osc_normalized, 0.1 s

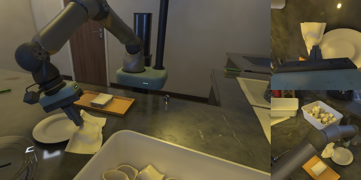R 667 47 52, -15 38 -91, 34 -85 -41, 1. Camera 987 349 346, -86 -30 -41, -34 94 2

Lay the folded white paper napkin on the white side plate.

[0.017, -0.112, -0.002, 0.000, 0.000, 0.000, 1.00]
